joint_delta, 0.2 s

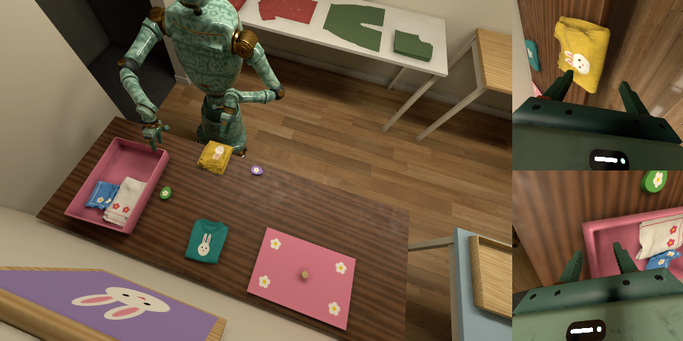R joints 84 12 -81 68 87 -90 -18, 634 -48 114, 34 6 -94, 92 18 34, 55. L joints 3 42 -29 139 30 -95 -12, 409 233 60, 68 0 -73, -73 -1 -68, 84. Torso joints 311. Base. Camera 1054 601 1124, -41 -10 -90, -33 94 5

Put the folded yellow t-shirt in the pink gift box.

L440517475488320630510500 B500500500
